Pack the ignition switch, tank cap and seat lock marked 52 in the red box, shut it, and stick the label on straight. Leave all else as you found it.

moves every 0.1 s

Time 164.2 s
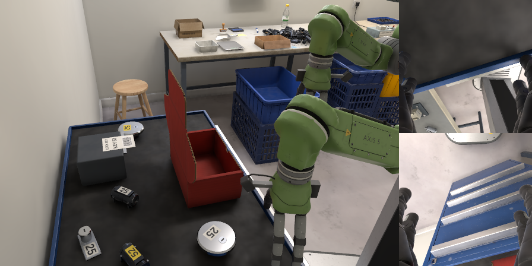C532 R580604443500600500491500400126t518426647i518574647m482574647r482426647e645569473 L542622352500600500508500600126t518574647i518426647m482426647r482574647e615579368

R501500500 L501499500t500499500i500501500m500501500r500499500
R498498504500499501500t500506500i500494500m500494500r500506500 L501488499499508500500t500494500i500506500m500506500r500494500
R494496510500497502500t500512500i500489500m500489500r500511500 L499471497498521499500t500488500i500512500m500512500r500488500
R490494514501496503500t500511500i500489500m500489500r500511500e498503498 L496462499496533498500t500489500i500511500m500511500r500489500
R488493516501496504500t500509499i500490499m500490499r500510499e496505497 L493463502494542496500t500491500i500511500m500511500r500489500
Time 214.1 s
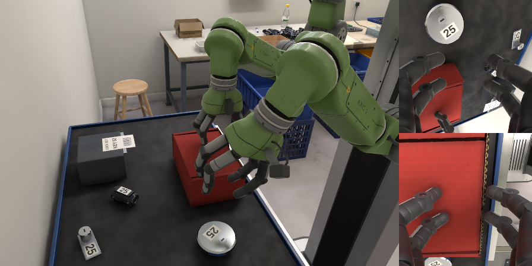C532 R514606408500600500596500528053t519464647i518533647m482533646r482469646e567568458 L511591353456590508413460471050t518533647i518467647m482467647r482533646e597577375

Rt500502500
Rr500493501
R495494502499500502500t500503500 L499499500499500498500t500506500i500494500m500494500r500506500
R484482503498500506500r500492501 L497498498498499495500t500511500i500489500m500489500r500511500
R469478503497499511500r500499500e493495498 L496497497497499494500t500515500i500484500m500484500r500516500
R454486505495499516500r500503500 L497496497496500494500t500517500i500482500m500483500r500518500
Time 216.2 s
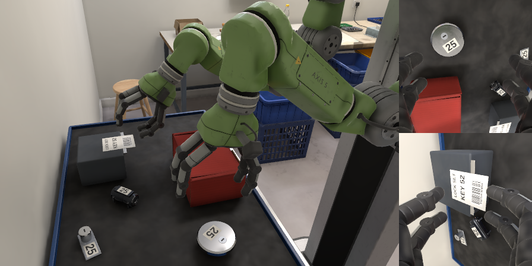C532 R458598414439577480573564523050t519467647i518533647m482533646r482467647e558582461 L506588349480598494406479473103t518560647i518440647m482440647r482560647e583565373

R500522499500501500500
R499520499
R495513499
R491506498
R491501498
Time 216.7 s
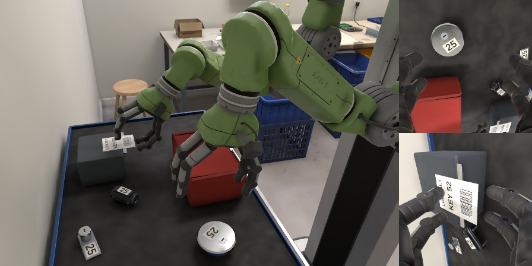C532 R456607414439577481573564523050t519467647i518533647m482533646r482467647e558584461 L507588349480598494406479473103t518560647i518440647m482440647r482560647e583565373

R496500499
hold
hold
hold
hold
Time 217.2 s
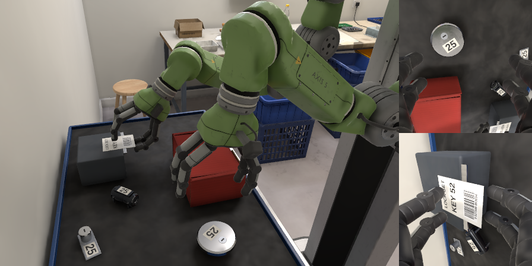C532 R454607413439577481573564523050t519467647i518533647m482533646r482467647e557584461 L507588349480598494406479473103t518560647i518440647m482440647r482560647e583565373

Ri500499500r500501500
R502500501t500505500i500495500m500495500r500506500
R503500501
R503499501t500505500i500494500m500495500r500506499
R503498501t500505500i500494500m500495500r500506499
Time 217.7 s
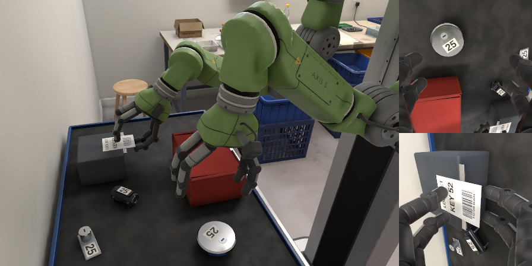C532 R455608413439577481573564523040t519472647i518529647m482529647r482472647e557584461 L506588349480598494406479473103t518560647i518440647m482440647r482560647e583565373

R503498501t500505500i500494500m500495500r500506500
R503499501t500505500i500494500m500495500r500505500
R503499501t500505500i500494500m500495500r500505500
Rt500505500i500494500m500495500r500505500
R502499501t500505500i500494500m500495500r500505500
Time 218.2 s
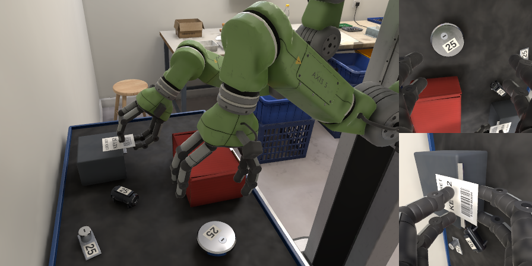C532 R456607413439577481573564523023t519480647i518520647m482521646r482480647e558584461 L507588349480598494406479473103t518560647i518440647m482440647r482560647e583565373

Rt500505500i500494500m500495500r500505500
Rt500505500i500494500m500495500r500505500
R501500501t500505500i500494500m500495500r500505500
Rt500505500i500494500m500495500r500505500
Rt500505500i500494500m500495500r500505500
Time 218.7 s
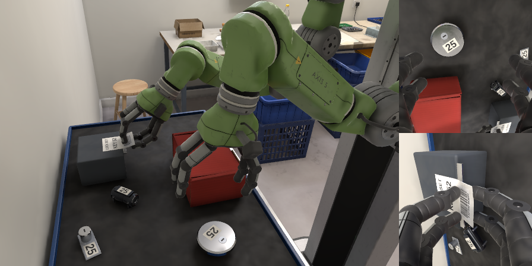C532 R456607414439577481573564523006t519488647i518511647m482514647r482487647e558585461 L507588349480598494406479473103t518560647i518440647m482440647r482560647e583565373

Rt500505500i500494500m500495500r500505500
Rt500505500i500495499m500495500r500505500
R500497501t500501500m500495500r500505500
R499494500i500498499m500495500r500505500
R498488499t500503499i500495498m500497499r500503499
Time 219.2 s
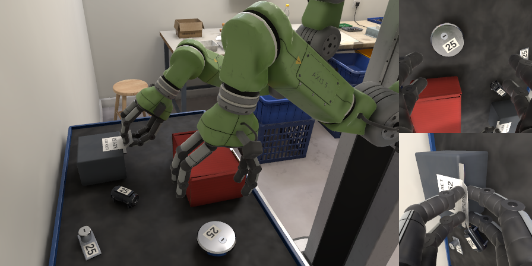C532 R456607414439577481573564523000t519492647i518507647m482508647r482492647e558584461 L507588349480598494406479473103t518560647i518440647m482440647r482560647e583565373

R496482499t500508497i500491496m500494496r500507496
R497474499t500511495i500486493m500489493r500512493
R500467500i500486493m500488494r500513493
R515469497500500501500r500511494
R532477493500500502500r500511495
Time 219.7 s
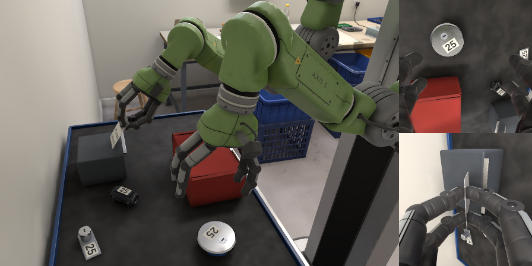C532 R456593412438576480573565523000t519494646i518506646m482507645r482495646e555580459 L506588349480598494406479473103t518560647i518440647m482440647r482560647e583565373

R547488491500501502500
R555495489499501502500 L501499501
R558499489499501502500 L491500511505500499500
R559500488499501502500 L479502525511501499500
R557501488500501502500 L470505537514501499500
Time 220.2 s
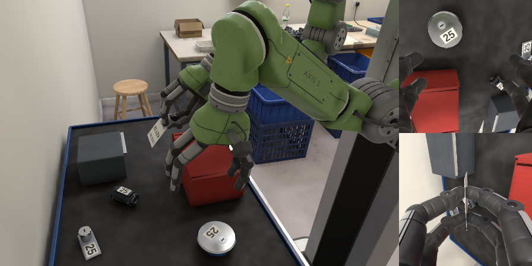C532 R482589407435573480570568521000t519494646i518506646m482506645r482495646e573585464 L504588352481598500406482472103t518560647i518440647m482440647r482560647e580562372

R555503489500500502500e528502517 L468507546514501499500e487496500
R547507494499500501500 L470509552512501499500e478498507
R538513499499500501500 L474509555510501499500
R526518502 L479510554507500500500
R516518503 L483510549504500501500
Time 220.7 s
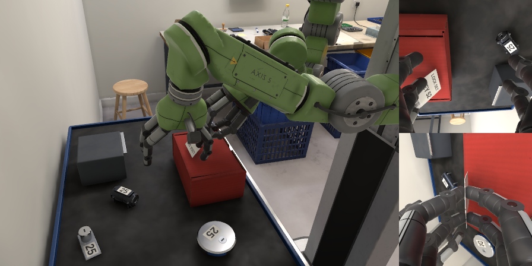C532 R507594403432570480567571520000t519494646i518506646m482506645r482495646e584588473 L487593382485596522405492470104t518560647i518440647m482440647r482560647e569560377

R511517502 L489512539502500501500
R508515502 L494511529
R505510501 L497507517501500501500
R503504500 L500502507
L501500501
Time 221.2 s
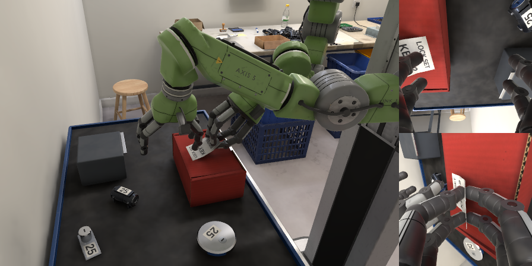C532 R510601404432571480568571520000t519494646i518506646m482506645r482495646e586589477 L483598395484596524405492470104t518560647i518440647m482440647r482560647e567562382

hold
hold
hold
R501499499500503500500t500506497i500491496m500494497r500507497
R501499498500505500500t500501500i500498500m500499500r500501500 L501500501
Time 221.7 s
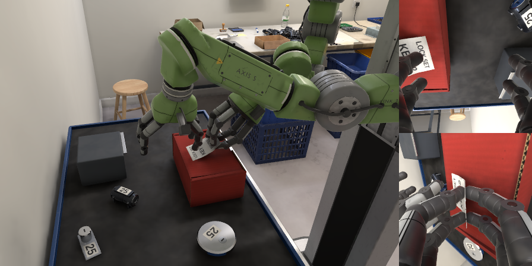C532 R510601403432571481568571519000t519494646i518506647m482506646r482495646e586589476 L483598395484596524405491470104t518560647i518440647m482440647r482560647e567563382

Rt500499500i500501500m500501500r500499500 L501506501
R502500500500501500500t500498500i500502500m500501500r500498500 L501513502
R502499500i500502499m500502499r500498499 L501514502
Rt500497500i500503500m500502500r500498500 L501510502
R501498501t500493500i500509500m500507500r500493500 L501507501i500501500
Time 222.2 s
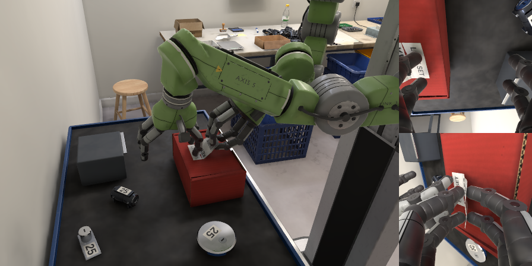C532 R510600403431571483569571517000t519492647i518508647m482509645r482492646e586589475 L483602396484596524405492470105t518560647i518439647m482440647r482560647e567565382

Rt500488500i500515500m500513501r500488501 L502507501
R500498501i500515499m500510501 L502508501i500502500
Ri500511498r500493500
R501498501
Li500503502
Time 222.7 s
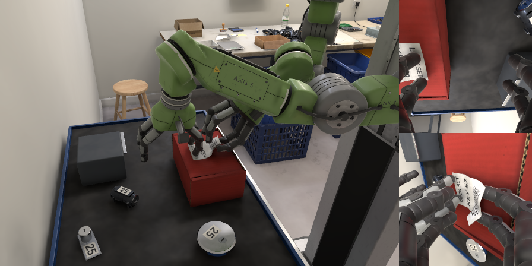C532 R510600403431571483569571517030t519479647i518526646m482521647r482480646e585589475 L483603396486596524405493470106t518560647i518438645m482440647r482560647e566564382

Ri500501499r500499500 Li500504502
Ri500499499
R502499501i500498500 Li500505503
Ri500497500
hold
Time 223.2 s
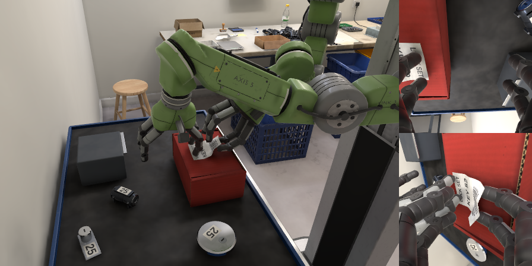C532 R510600403431570483569571516029t519479647i518524646m482521647r482479646e585589475 L483603396486596524405493470105t518560647i518439646m482440647r482560647e566564382

Ri500497500 Li500505502
R501499501
R505499502500500501500i500498501
R510499504
R515498507500500502500i500498500 Li500506502
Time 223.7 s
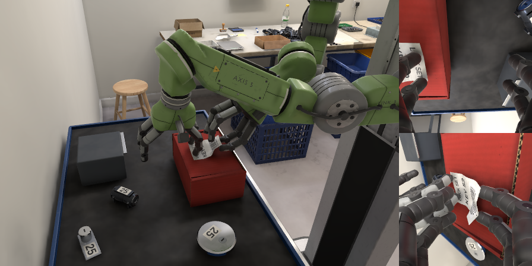C532 R512600403431570483568572517026t519479647i518522647m482521647r482479646e586589477 L483603396486596524405494470107t518560647i518437646m482440647r482560647e566564382

R517497509499500502500 L502507500
R512497506 Li500512503
Li500513503
R499500499i500501500 Li500513503
Li500513503
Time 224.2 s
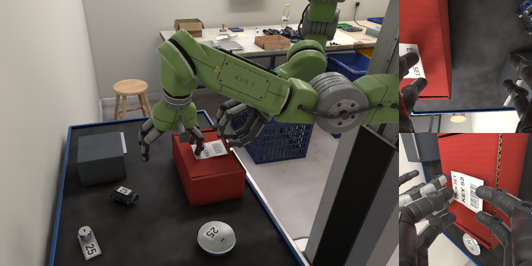C532 R517599406429568482567573516025t519479647i518520647m482521647r482479646e588589481 L484603396486596524405493470108t518560647i518436646m482440647r482560647e566564382

Li500514503
Li500516503
hold
R500501499 Li500517502
Li500518502
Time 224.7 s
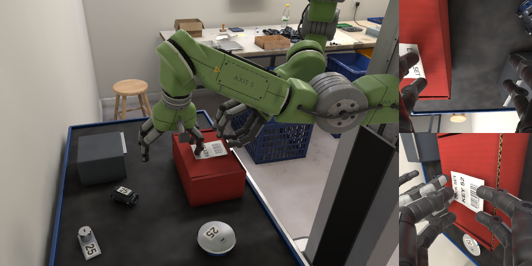C532 R516599406429568482567573516026t519479647i518521647m482521647r482479646e588589480 L484603396486596524405494470108t518560647i518436646m482440647r482560647e566564382

Li500518502
Li500519503
hold
R507496507500501501500 L503505500i500520503
R518491519500501502500 L509504502i500521503
R517489529499501499500e511491530 L515504504i500520503e512510501
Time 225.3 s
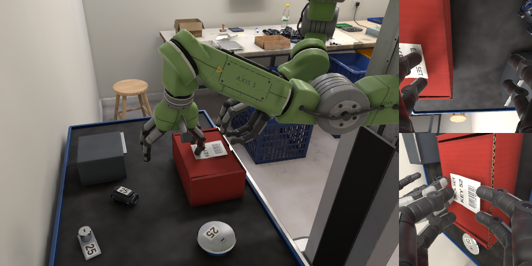C532 R520597409428567483566574515026t519479647i518521647m482521647r482479646e589588485 L485603396486596524405494470103t518560647i518441646m482440647r482560647e568565382

R506489536499502495500 L521505506
R496489539499503492500 L524506508497500501500
R491490540500503490500 L524507509493500499500i500500501
R488490539500503490500e514498495 L523507509490501498500i500488501
R488491539500504490500 L522508508488501497500i500480501
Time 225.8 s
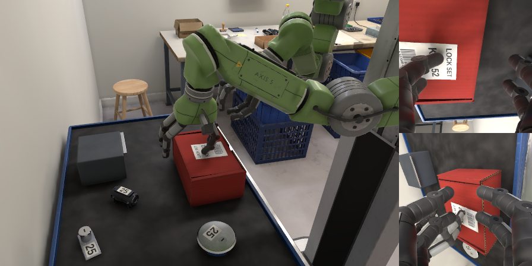C532 R519592430438577484577563511026t519479647i518521647m482521647r482479646e598584492 L496603400487598515405492471078t518560647i518466647m482440647r482560647e577568385

R489490539500504490500e508498485 L517508505488500497500i500475500
R489490539500503490500e501497481 L511508502488500497500i500471499
R492492528500502493500 L500507498491500497500i500470498
R496496512 L488506495i500475497
L479505493i500481496
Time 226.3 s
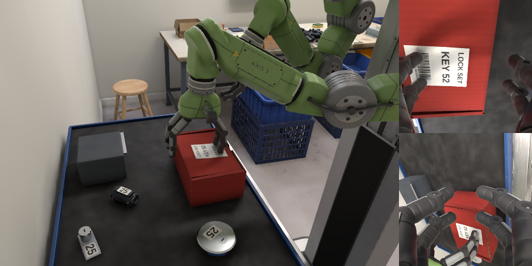C532 R514588446449585485585552507026t519479647i518521647m482521647r482479646e599583484 L498605400493600498404492473107t518560647i518437647m482438647r482560647e574566389

L475503491i500489497m500502500
L474501491i500502500m500507501
L476501492i500510502m500510502
L483501494i500512502m500511502
L491502496i500510502m500512503
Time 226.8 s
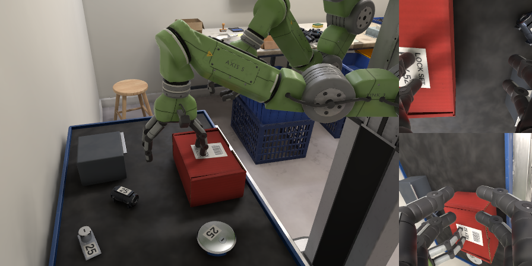C532 R514588446449585485585552507026t519479647i518521647m482521647r482479646e599583484 L485605397494600499404493473112t518560647i518432645m482434645r482560647e563562389

L497502498i500510502m500513503
R501500499 Li500510502m500512503
L500503499i500510502
Lm500511502
Li500508502m500511502
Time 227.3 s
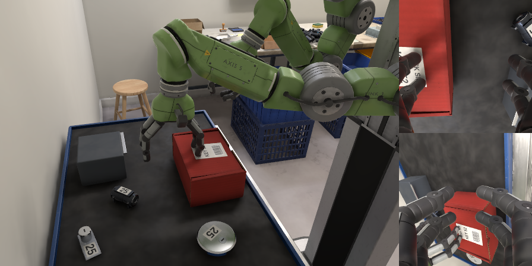C532 R514588446449585485585552507026t519479647i518521647m482521647r482479646e599583484 L484604396493600499404493473105t518560647i518438646m482439646r482560647e562561389

Rt500494500i500506500m500506500r500494500 L501495498m500511502
Rt500488500i500511500m500512500r500488500 L503483496i500508502m500511502
Rt500484500i500516500m500516500r500484500 L509473489501500503500i500501500m500501500
Rt500483500i500517500m500518500r500482500 L519472479503499504500i500496499m500494499
Rt500483500i500518500m500518500r500482500 L527476470505499506500i500495499m500492499
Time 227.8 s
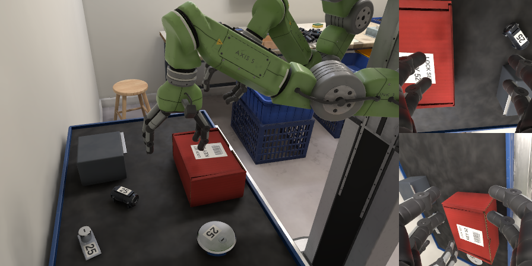C532 R514588446449585485585552507064t519459647i518539647m482539647r482461647e599583484 L489594390488599501405489472101t518560647i518443647m482445647r482560647e567559386

Rt500485500i500517500m500517500r500484500 L531480464507500506500m500494499
Rr500489500 L532483460508500506500
L531485460509499506500
L530486460509499506500e527506483
L530485461508500506500e524506485
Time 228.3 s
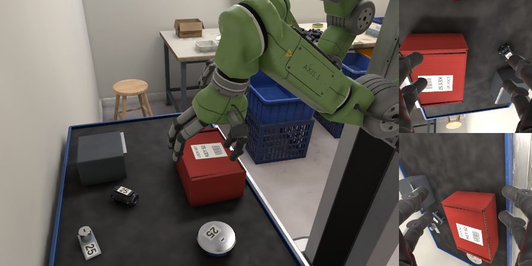C532 R514588446449585485585552507089t519447647i518553647m482553647r482447647e599583484 L505585369475595517407481468103t518560647i518441647m482440647r482560647e584562376

L523489471506500504500e517503489
L511494487e507500495
Le500499499
hold
L501500501500500500500
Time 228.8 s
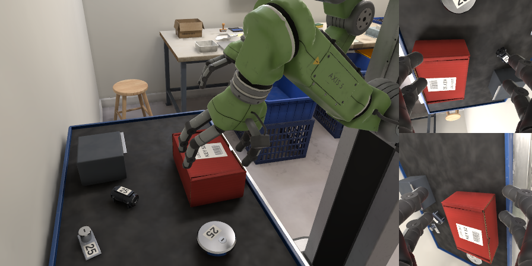C532 R514588446449585485585552507090t519447647i518553647m482553647r482447647e599583484 L509583364473594520408480468103t518560647i518441647m482440647r482560647e588563373

hold
hold
R503499501
hold
hold
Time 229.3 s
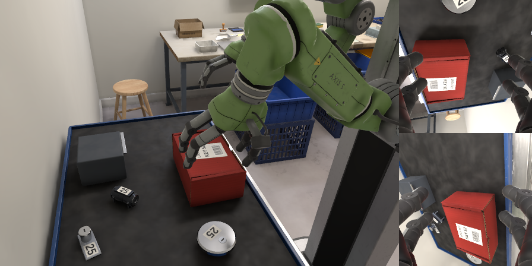C532 R515588446449585485585552507090t519447647i518553647m482553647r482447647e599583484 L509583364473594520408480467103t518560647i518441647m482440647r482560647e588563373

hold
hold
hold
hold
hold
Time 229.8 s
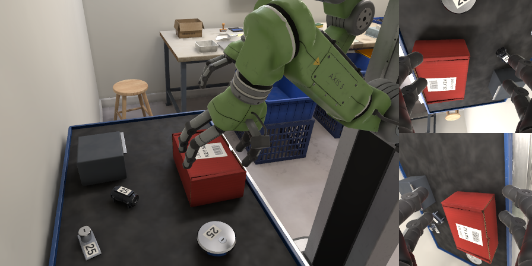C532 R514588446449585485585552507090t519447647i518553647m482553647r482447647e599583484 L509583364473594520408480467103t518560647i518441647m482440647r482560647e588563373

hold
hold
hold
hold
hold
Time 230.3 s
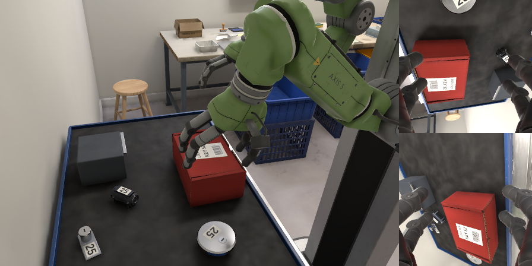C532 R514588446449585485585552507090t519447647i518553647m482553647r482447647e599583484 L509583364473594520408480467103t518560647i518441647m482440647r482560647e588563373

done
